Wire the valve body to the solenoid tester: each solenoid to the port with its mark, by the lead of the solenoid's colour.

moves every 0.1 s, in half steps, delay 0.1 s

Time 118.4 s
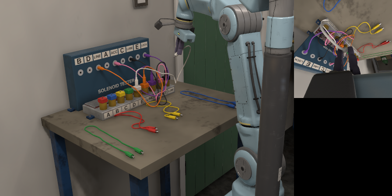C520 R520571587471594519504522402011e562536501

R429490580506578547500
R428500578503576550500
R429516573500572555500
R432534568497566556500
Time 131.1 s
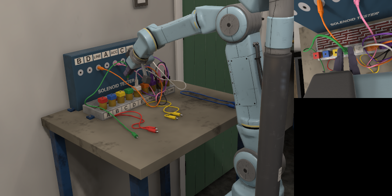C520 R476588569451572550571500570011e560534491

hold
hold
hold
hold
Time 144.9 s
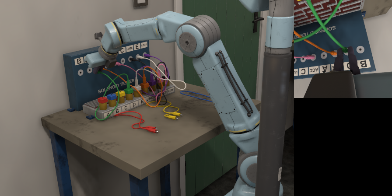C520 R450585571455576547429500430011e532542492

hold
hold
R494500506
R485500512
R483502515e476512504
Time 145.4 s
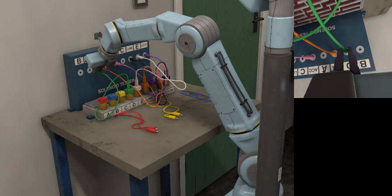C520 R449585572455576546429500430011e531544493

R484500514e476512501
R488500511502500501500e481510500
R491500511e486510500
R490498508e484510502
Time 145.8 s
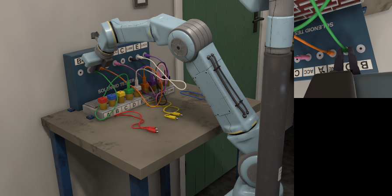C520 R446585575455576547429500430011e526546493

R486498510e482510505
R485498512e486510507
R484498514e486510510
R488498511
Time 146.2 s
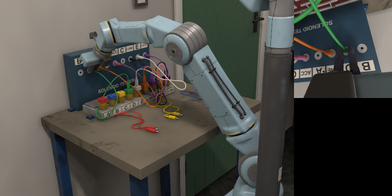C520 R444585576455576546429500430011e523548494

R487498513
R489498510502500504500
R494498506
R496498502
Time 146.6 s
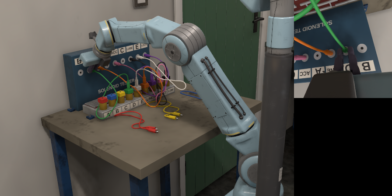C520 R444585576455577546429500430011e523548494

R498498499
hold
R500498500
hold
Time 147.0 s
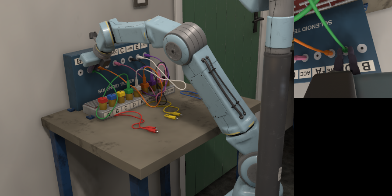C520 R444585576454576546429500430011e524547494

hold
R500498500500500500510
hold
hold
hold
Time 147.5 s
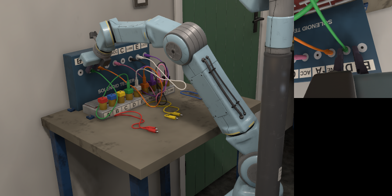C520 R444585576454576547429500430022e524547494

hold
hold
R499500497
R502496497
R511484490
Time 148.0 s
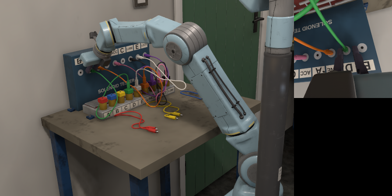C520 R445584576454576546429500430022e524547493

R524470482501496498500
R536458473502486489500
R544458469504474479500
R546470470507456464500
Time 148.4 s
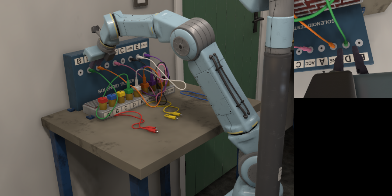C520 R451577571456579543437507423022e531543491

R547484471508440451500
R544498476507432445500
R547502475506426442500
R545506479502424449500
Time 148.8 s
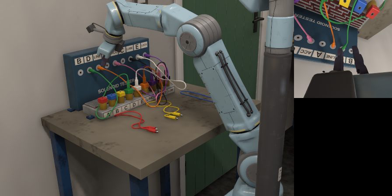C520 R462575564474592528495528404022e533542494

R543510478497422453500
R543514478495424456500
R540516478490424460500
R542518479486424462500
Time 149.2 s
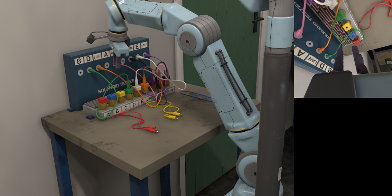C520 R470577559490598515548518414022e534543497

R544522481482422465500
R543524478478420467500
R542528479474420471500
R541532477469422475500
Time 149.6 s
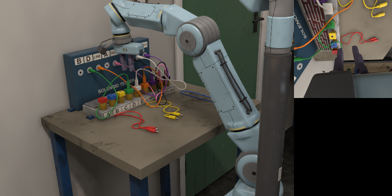C520 R480583554512599497592488463022e534544501

R544532476465420477500
R545534479463420481500
R545538479458422484500
R544542476451422487500
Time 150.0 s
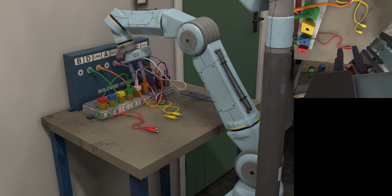C520 R489590550529594483595474518022e534545504

R545548474443422492500
R547550475441424495500
R543546478447434497500
R539542480456444498500
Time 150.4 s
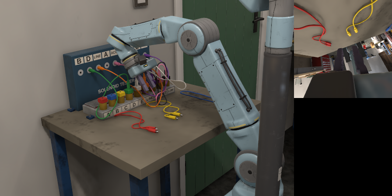C520 R499600544547582468568489572022e535546508

R528532487471464498500
R517520492487482499500
R508512495
R504504498
